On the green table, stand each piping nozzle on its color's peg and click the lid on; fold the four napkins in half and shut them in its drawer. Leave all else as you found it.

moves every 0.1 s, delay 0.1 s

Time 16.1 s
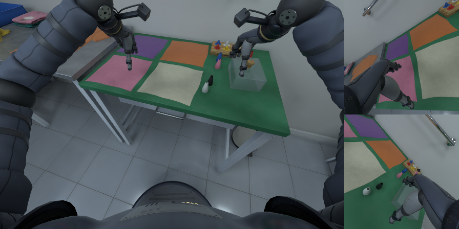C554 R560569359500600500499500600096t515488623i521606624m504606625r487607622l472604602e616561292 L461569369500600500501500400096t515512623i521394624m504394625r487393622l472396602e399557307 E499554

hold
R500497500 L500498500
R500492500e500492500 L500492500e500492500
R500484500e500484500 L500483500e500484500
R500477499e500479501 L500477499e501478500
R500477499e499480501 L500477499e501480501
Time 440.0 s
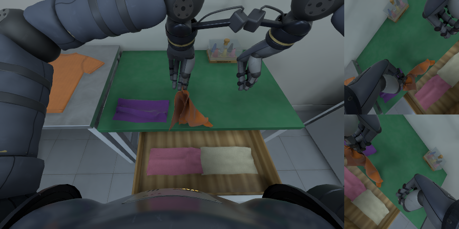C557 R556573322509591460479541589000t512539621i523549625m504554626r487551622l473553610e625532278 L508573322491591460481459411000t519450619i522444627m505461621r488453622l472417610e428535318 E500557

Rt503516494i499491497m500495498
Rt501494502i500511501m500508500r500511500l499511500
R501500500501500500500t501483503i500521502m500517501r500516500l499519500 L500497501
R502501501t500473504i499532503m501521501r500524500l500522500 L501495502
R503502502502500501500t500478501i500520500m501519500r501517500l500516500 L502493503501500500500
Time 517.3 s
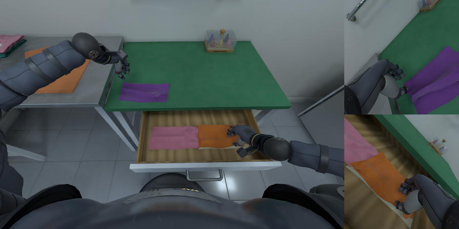C557 R573648308499600505477495597027t515526624i521568625m504568625r488569622l472570609e637559244 L444603373500600501479501402024t515473624i521434625m504434625r488433622l472431609e381563292 E500557

R507500502
R508500502
R507500502
R507500501
R507500500
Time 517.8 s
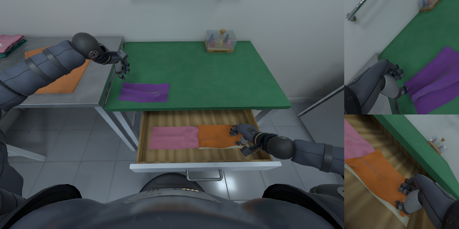C557 R577648309499600505477495597027t515526624i521568625m504568625r488569622l472570609e637557242 L444603373500600501479501402024t515473624i521434625m504434625r488433622l472431609e381563292 E500557

R508500500
R508500500
R507500500
R507500500
R507500500
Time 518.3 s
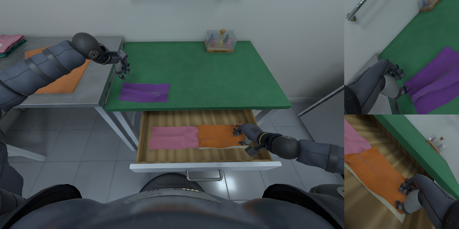C557 R581649309499600505477495597027t515526624i521568625m504568625r488569622l472570609e637555241 L444603373500600501479501402024t515473624i521434625m504434625r488433622l472431609e381563292 E500557

R508500500
R508500500
R507500500
R505500500
R503499500
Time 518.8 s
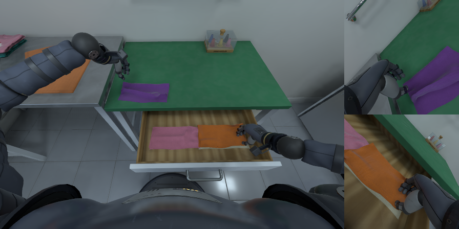C557 R585649309499600505477495597027t515526624i521568625m504568625r488569622l472570609e638553239 L444603373500600501479501402024t515473624i521434625m504434625r488433622l472431609e381563292 E500557

R502499500
hold
hold
hold
R499497500
R499493500499500500500
